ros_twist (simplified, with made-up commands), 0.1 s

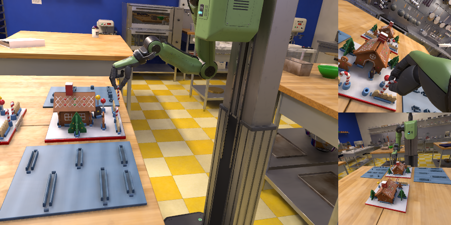R 387 -198 129, 20 6 -98, 96 -20 18, 1, tips 15 38 124, 24 55 125, 6 53 126, -10 43 57. Base. Camera 553 934 471, -31 -88 -36, -95 30 8

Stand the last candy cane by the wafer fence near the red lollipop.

twist: {linear: {x: 0.045, y: 0.093, z: -0.080}, angular: {x: -0.07, y: -0.05, z: 0.30}}
gripper: {position: 0.000}
thumb: {thumb_x: 0.000, thumb_y: 0.000, thumb_z: 0.000}
index: {index_x: 0.000, index_y: 0.000, index_z: 0.000}
middle: {middle_x: 0.000, middle_y: 0.000, middle_z: 0.000}
ring: {ring_x: 0.000, ring_y: 0.000, ring_z: 0.000}
cmd_vel: {linear: {x: 0.000, y: 0.000}, angular: {z: 0.00}}
